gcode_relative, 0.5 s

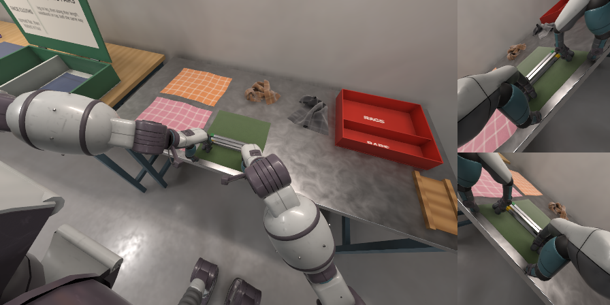R 489 82 22, 6 3 -100, 92 39 7, 37, tips 21 30 153, 29 87 154, 6 87 154. L 475 277 22, 6 -3 -100, -96 28 -6, 36, tips 21 -30 153, 30 -87 154, 6 -87 154. Base. Head 24 57. Camera 196 28 585, 49 22 -84, 41 -91 0

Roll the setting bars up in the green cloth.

T1 G91 G1 X1.6 Y1.1 Z-0.1 A0.3 B-0.5 C0.0 S23.4
T1 M100 (thumb) 1.2 13.8 -2.5
T1 M100 (index) 0.0 -8.4 -1.5
T1 M100 (middle) 0.0 -4.7 -1.0
T2 G91 G1 X2.8 Y-0.8 Z-0.6 A-0.2 B-0.3 C-0.1 S24.7
T2 M100 (thumb) 1.0 -12.6 -2.4
T2 M100 (index) 0.0 7.6 -1.1
T2 M100 (middle) 0.0 4.5 -0.6
